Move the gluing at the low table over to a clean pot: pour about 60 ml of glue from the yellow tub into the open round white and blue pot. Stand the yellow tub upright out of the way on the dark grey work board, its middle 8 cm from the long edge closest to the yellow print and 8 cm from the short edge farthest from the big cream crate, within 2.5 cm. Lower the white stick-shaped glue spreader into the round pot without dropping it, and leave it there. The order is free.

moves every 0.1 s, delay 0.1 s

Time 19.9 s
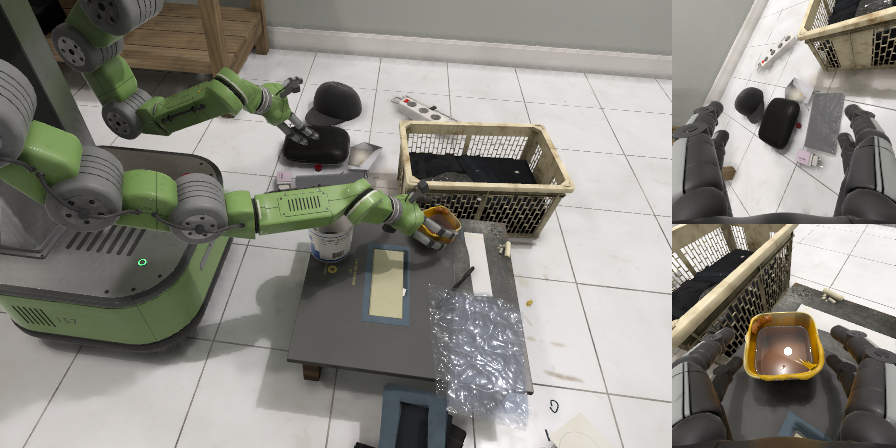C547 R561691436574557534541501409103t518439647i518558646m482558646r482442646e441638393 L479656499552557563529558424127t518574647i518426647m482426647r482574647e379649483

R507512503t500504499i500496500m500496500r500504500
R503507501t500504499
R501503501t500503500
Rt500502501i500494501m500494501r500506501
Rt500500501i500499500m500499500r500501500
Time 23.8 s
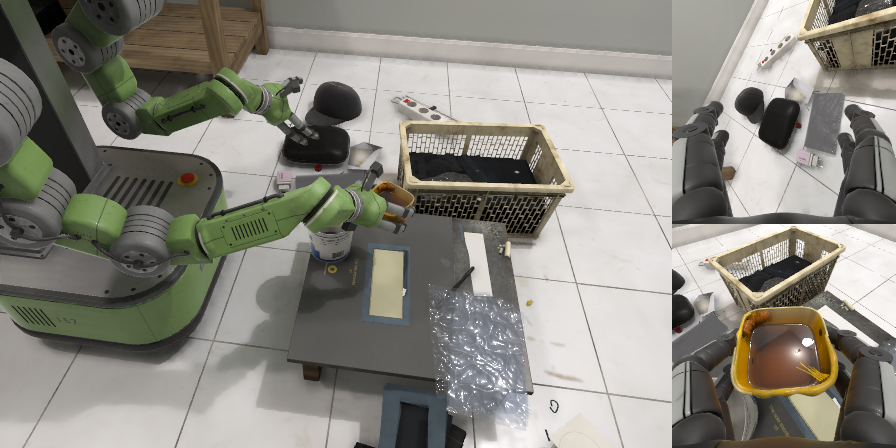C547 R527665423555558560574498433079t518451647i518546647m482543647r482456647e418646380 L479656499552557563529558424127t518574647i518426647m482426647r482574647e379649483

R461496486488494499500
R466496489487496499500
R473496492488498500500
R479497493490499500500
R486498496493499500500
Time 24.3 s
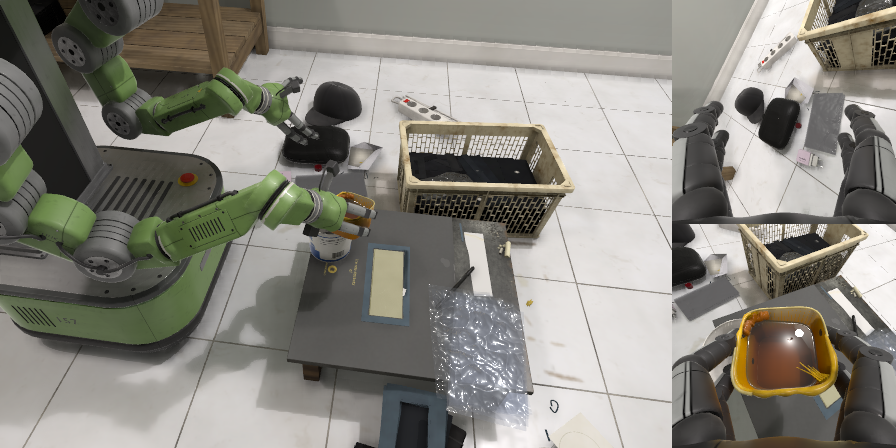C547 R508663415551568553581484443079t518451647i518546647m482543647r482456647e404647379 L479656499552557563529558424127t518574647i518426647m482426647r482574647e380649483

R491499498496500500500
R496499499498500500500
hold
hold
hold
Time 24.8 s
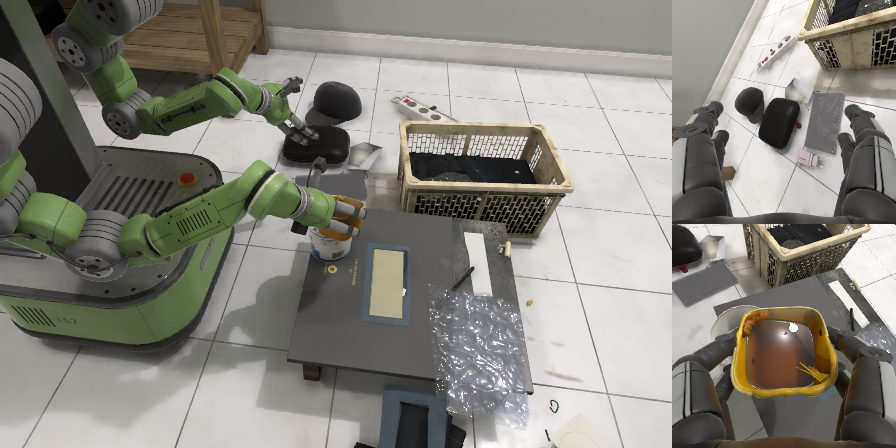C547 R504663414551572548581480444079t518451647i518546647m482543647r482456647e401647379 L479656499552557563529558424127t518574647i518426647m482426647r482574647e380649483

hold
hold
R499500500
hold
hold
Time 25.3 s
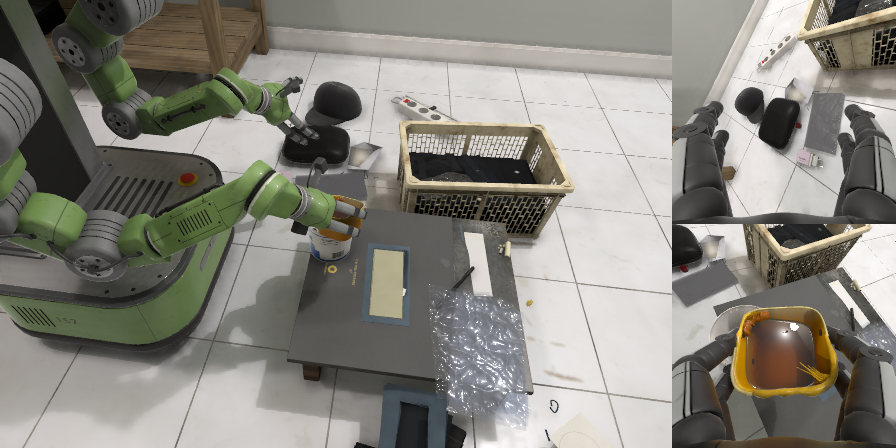C547 R504663414551572548581480444079t518451647i518546647m482543647r482456647e401647379 L479656499552557563529558424127t518574647i518426647m482426647r482574647e380649483

hold
R500498500498500500500
R500498500495500499500
R500497500492500498500
R499496501489500498500
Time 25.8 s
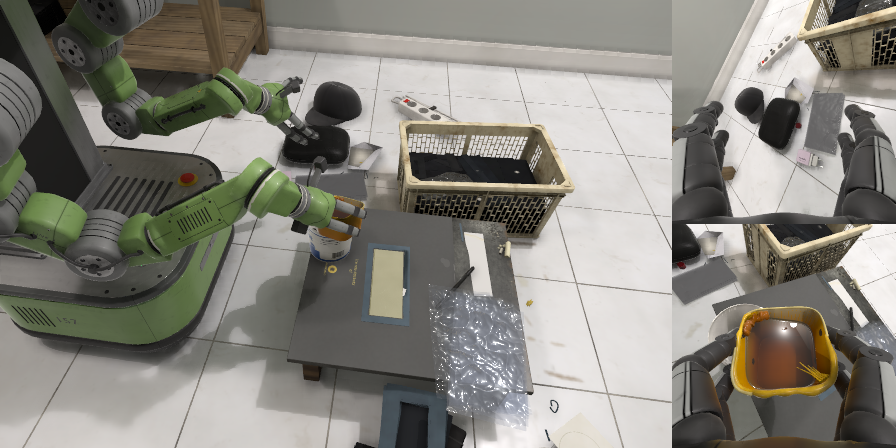C547 R504663414551573545581478445079t518451647i518546647m482543647r482456647e401647379 L479656499552557563529558424127t518574647i518426647m482426647r482574647e380649483

R499496502487500498500t500516499i500474496m500477496r500524496
R500496502486500499500
R500496502487500499500
R499496502488500498500
R499497502490500498500
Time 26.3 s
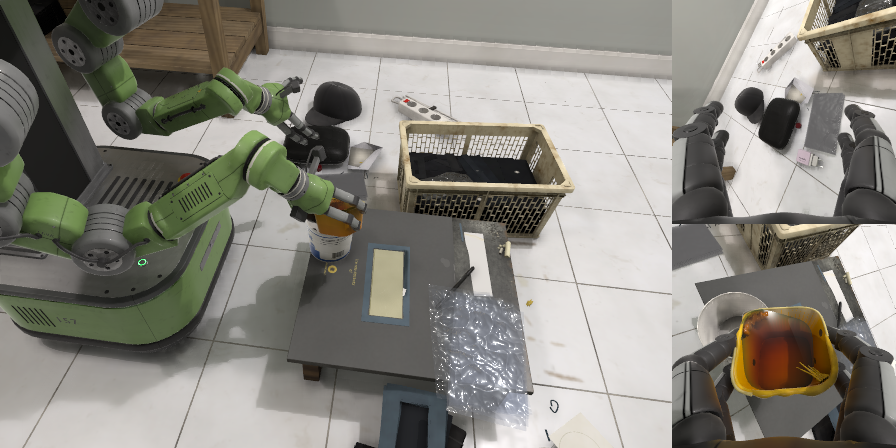C547 R504662414554580528580463452079t518451646i518546647m482543647r482456646e403646381 L479656499552557563529558424127t518574647i518426647m482426647r482574647e380649483

R500497501492500499500
R500499501494500500500
R499499501496500500500
R499499501496500499500
R499498501496499499500
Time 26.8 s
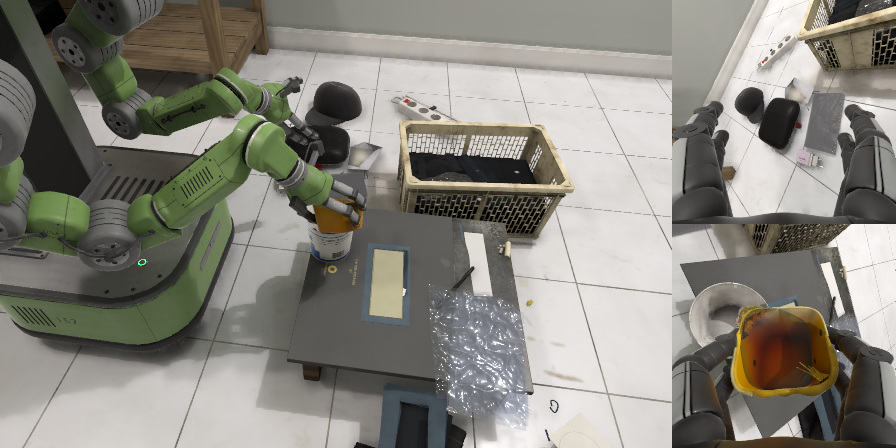C547 R504661414555582517579455458079t518451646i518546647m482543647r482456646e404645383 L479656499552557563529558424127t518574647i518426647m482426647r482574647e380649483

R500498501495500499500
R500498501495500499500
R499499501496500499500
R499499501496500500500
R499499501496500500500
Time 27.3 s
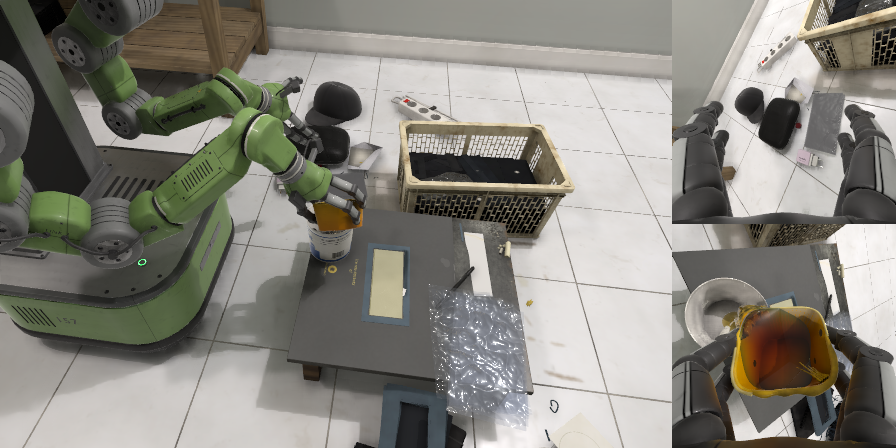C547 R504661415557582510578451462079t518451646i518546647m482543647r482456646e404645384 L479656499552557563529558424127t518574647i518426647m482426647r482574647e380649483

R499499501496500499500
R499499501
R500499501498500500500
R500499500499500500500
hold
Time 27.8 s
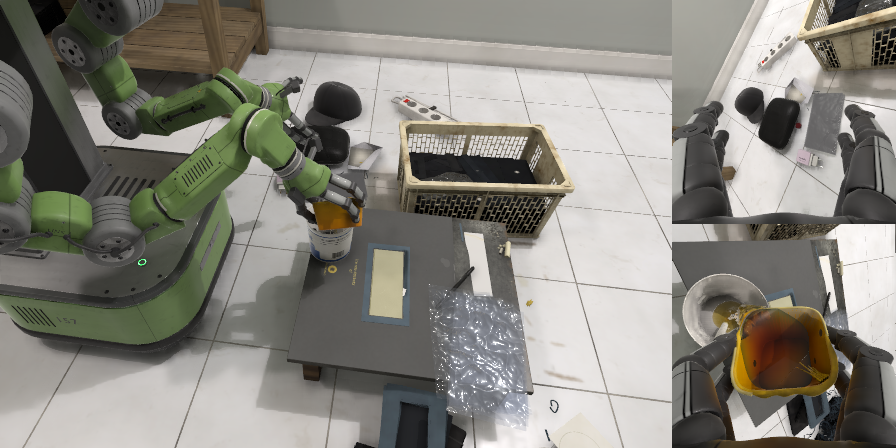C547 R504661415557582505578448465079t518451646i518546647m482543647r482456646e405645385 L479656499552557563529558424127t518574647i518426647m482426647r482574647e380649483

hold
hold
hold
hold
R500499499503500500500
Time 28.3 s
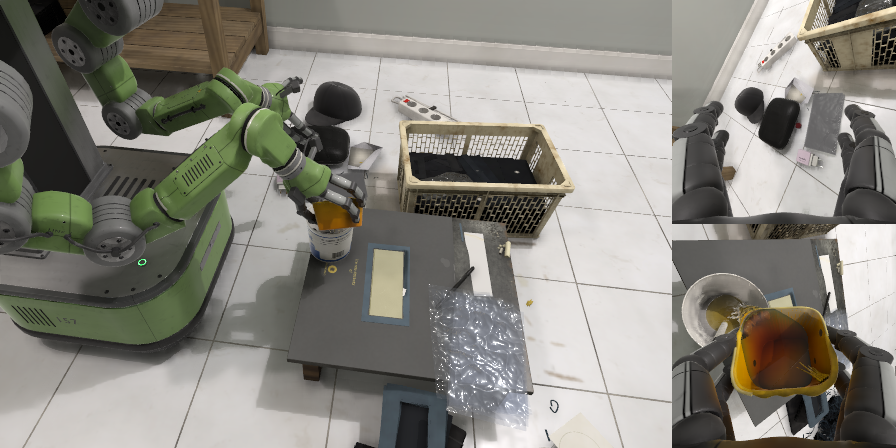C547 R504661415557582505578448465079t518451646i518546647m482543647r482456646e405645385 L479656499552557563529558424127t518574647i518426647m482426647r482574647e380649483

R500500498506500501500
R500501497510500501500
R500501497514500502500
R500501496517500502500
R500501496519500502500e497505492 Le500499500
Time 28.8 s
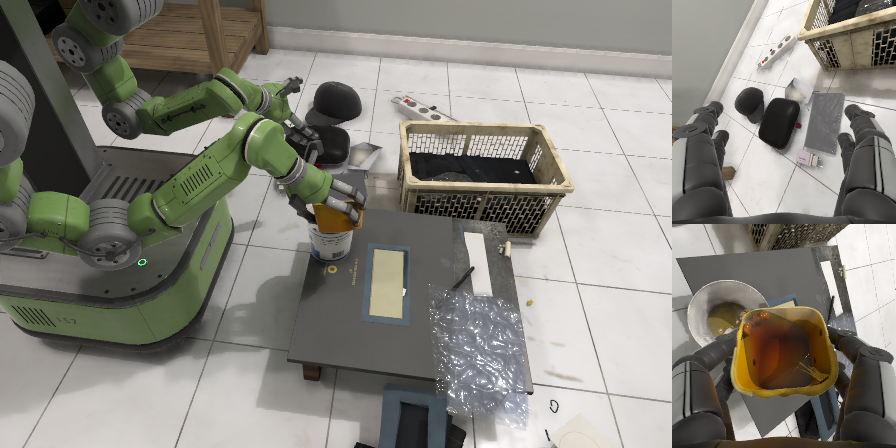C547 R504662414555581519579457457079t518451646i518546647m482543647r482456646e403645382 L479656499552557563529558424127t518574647i518426647m482426647r482574647e380649483

R500502497519500502500
R500503498517500502500
R500502499513500502500
R500500499508500501500
R500499499504500500500
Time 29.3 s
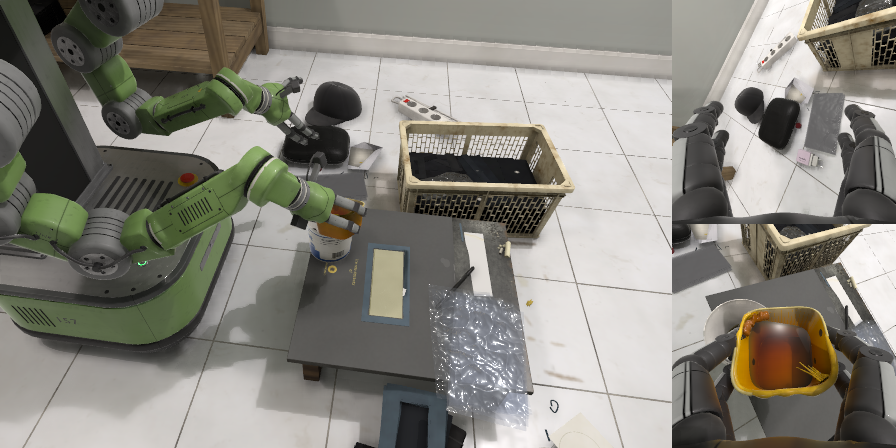C547 R504663414552575541581474447079t518451646i518546647m482543647r482456646e402647380 L479656499552557563529558424127t518574647i518426647m482426647r482574647e379649483

hold
hold
hold
hold
hold
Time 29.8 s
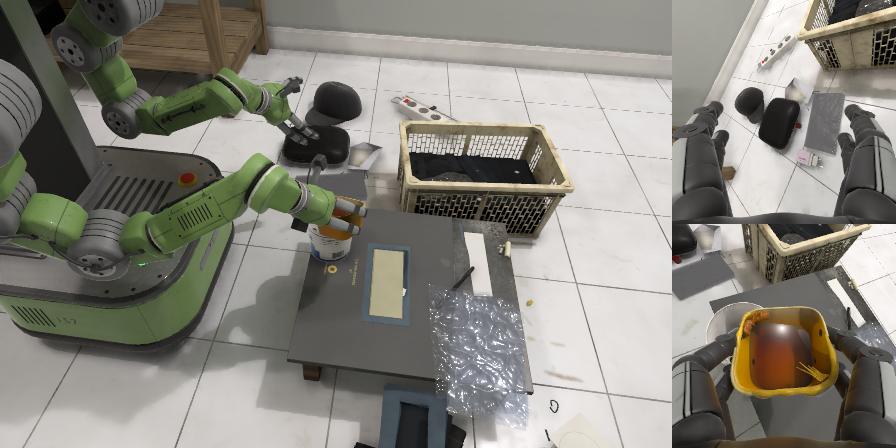C547 R504663414551574544581476446079t518451646i518546647m482543647r482456646e402647379 L479656499552557563529558424127t518574647i518426647m482426647r482574647e379649483

hold
hold
R499500497502500500500
R499501492504501501500
R498502485508503501500
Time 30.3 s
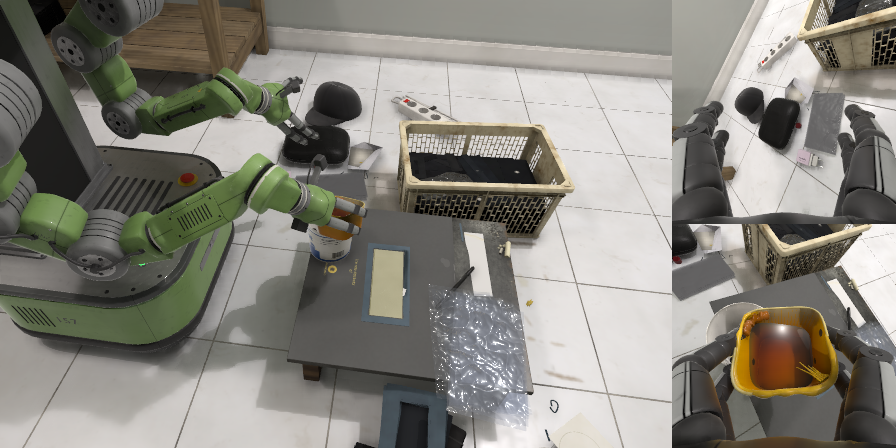C547 R504663413551573545581477446079t518451646i518546647m482543647r482456646e402647379 L479656499552557563529558424127t518574647i518426647m482426647r482574647e379649483

R498502478512504501500
R497505471515504501500
R497508467515505501500
R496514466513505501500
R496521466511505501500
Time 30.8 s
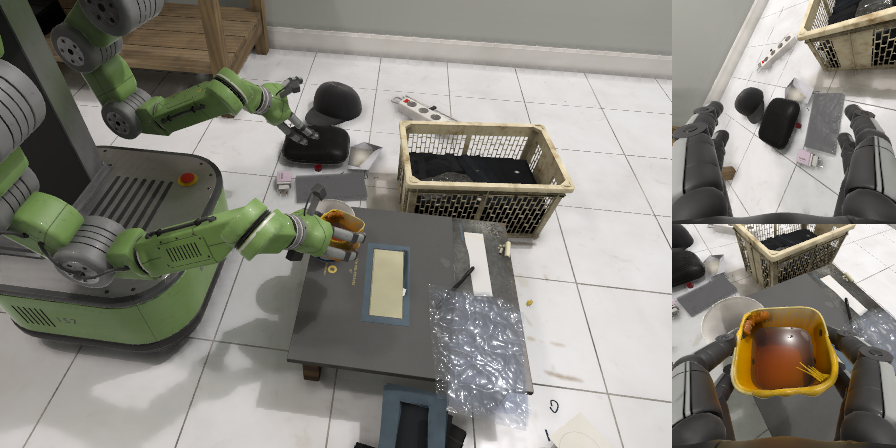C547 R503665401553564556577492437079t518451646i518546647m482543647r482456646e398649376 L479656499552557563529558424127t518574647i518426647m482426647r482574647e379649483

R496529466507505501500
R496535466503505500500
R496537468501505500500
R495537470500505500500
R496534475500504500500
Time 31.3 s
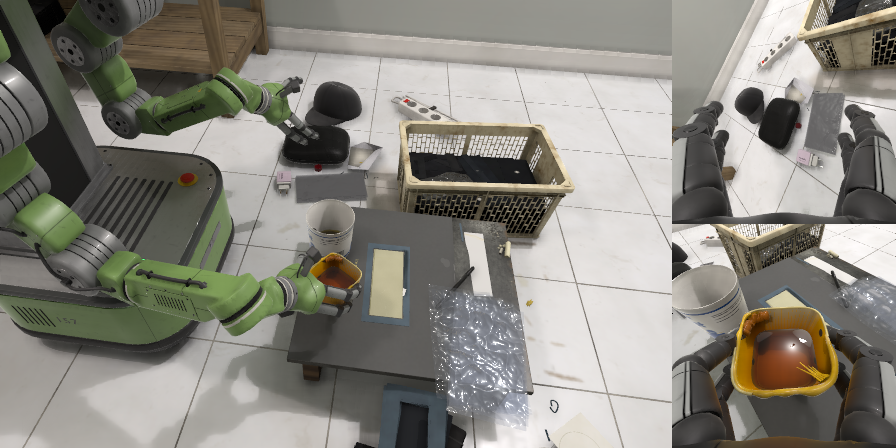C547 R502681383557557559571501430079t518451646i518546647m482543647r482456646e395652375 L479656499552557563529558424127t518574647i518426647m482426647r482574647e379649483

R497529480499503500500
R498521488499502500500
R499515494
R500509497
R499505499t500516499r500524497
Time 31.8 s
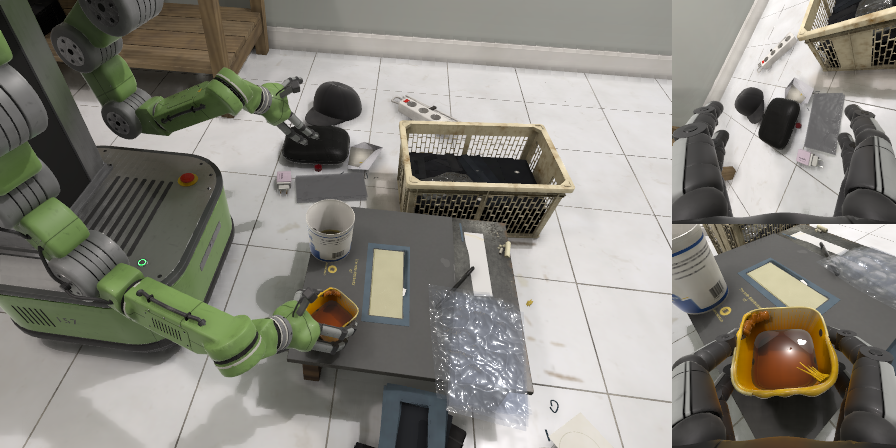C547 R501695374560557556568501427079t518451646i518546647m482543647r482456646e395655374 L479656499552557563529558424127t518574647i518426647m482426647r482574647e379649483

R500501500t500510500i500482499m500485499r500516499
Rt500500501i500498501m500501501r500499501
Rt500493500i500509500m500512500r500488500
Rt500492500i500511500m500514500r500487500
Rt500492499i500512499m500513499r500488499
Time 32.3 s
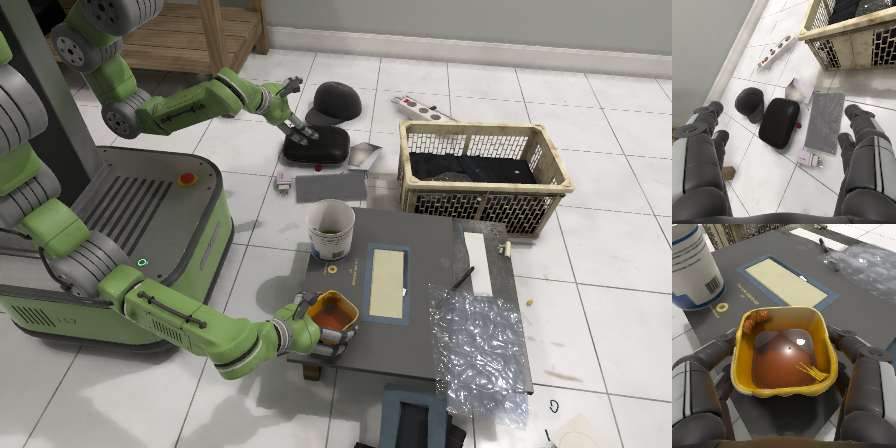C547 R501696374560558556568500427087t518447647i518550647m482549647r482450647e395655374 L479656499552557563529558424127t518574647i518426647m482426647r482574647e379649483

Rt500497499i500505499m500506499r500495499
Rt501500500m500501500r500499500
Rt500501500i500499500
hold
hold
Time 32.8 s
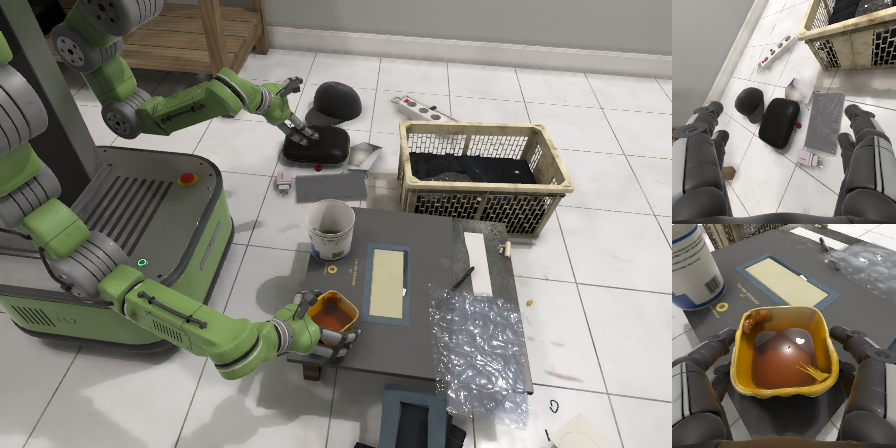C547 R501696374560558556568501427099t519443646i518558646m482557647r482443647e395655373 L479656499552557563529558424127t518574647i518426647m482426647r482574647e379649483

hold
hold
hold
R499499500t500499500i500501500m500501500r500499500
R498494499t500495500i500505500m500505500r500495500
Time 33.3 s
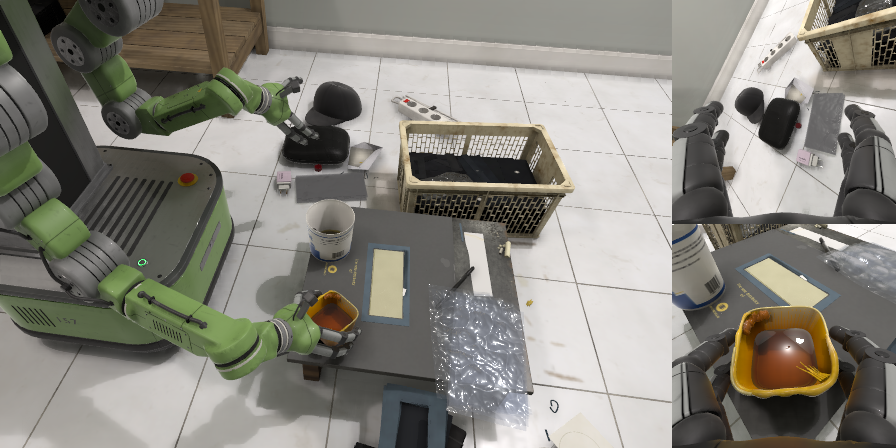C547 R501696374560558556568501427098t518443646i518557646m482557647r482443647e395655373 L479656499552557563529558424127t518574647i518426647m482426647r482574647e379649483

R496487497
R493475493
R489466490
R485460486
R481460483
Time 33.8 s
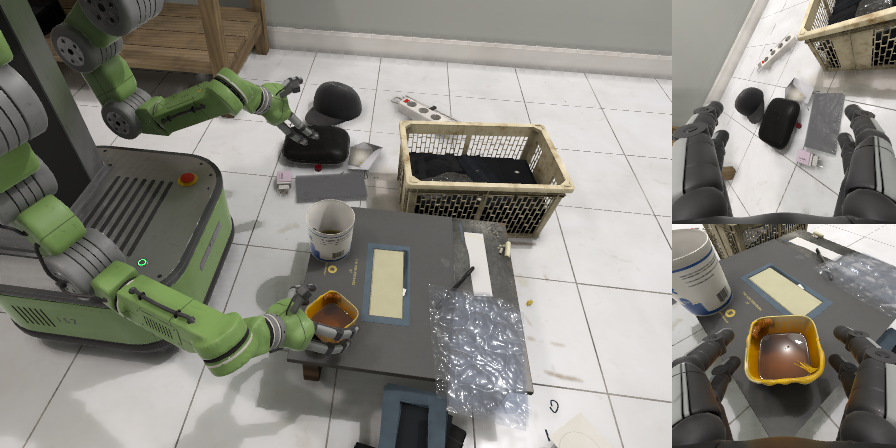C547 R498687371560558556568500427108t518438646i518562647m482562647r482438647e394653374 L479656499552557563529558424127t518574647i518426647m482426647r482574647e379649483

R477463480
R475468478
R476474478
R479479481
R485485486
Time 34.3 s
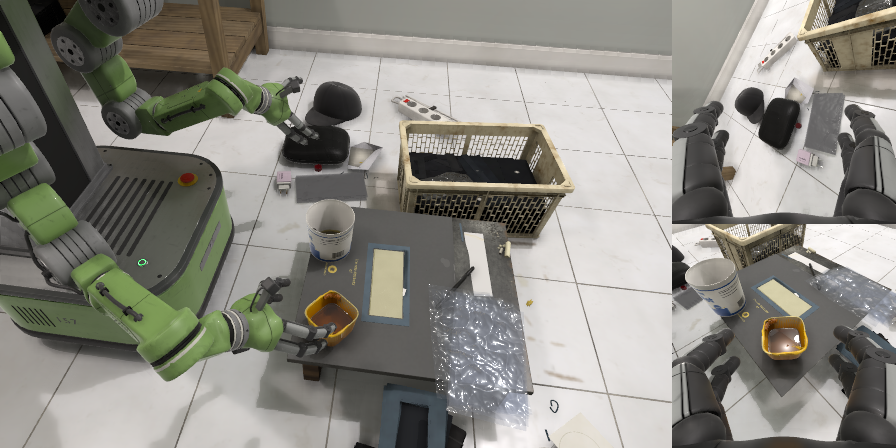C547 R487669360560558555568500426108t518438646i518562647m482562647r482438647e391649374 L479656499552557563529558424127t518574647i518426647m482426647r482574647e379649483

R491491492
R496496496
hold
hold
hold
